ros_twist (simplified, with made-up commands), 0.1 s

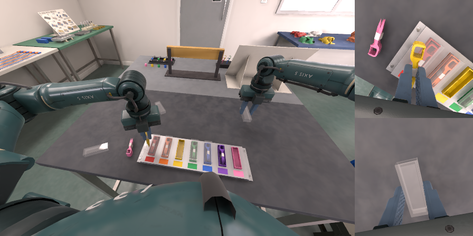R 587 -191 78, -1 0 -100, 7 -100 0, 30. L 352 189 89, 0 0 -100, 45 -89 0, 8. Base. Head 13 46. Camera 108 18 469, 68 16 -72, 22 -97 0

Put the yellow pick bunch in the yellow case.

right_twist: {linear: {x: 0.000, y: 0.000, z: 0.000}, angular: {x: 0.00, y: 0.00, z: 0.00}}
right_gripper: {position: 0.021}
left_twist: {linear: {x: 0.035, y: -0.269, z: 0.002}, angular: {x: -0.06, y: -0.01, z: -1.11}}
left_gripper: {position: 0.000}
cmd_vel: {linear: {x: 0.000, y: 0.000}, angular: {z: 0.00}}
head: {pan: 0.00, tilt: 0.00}
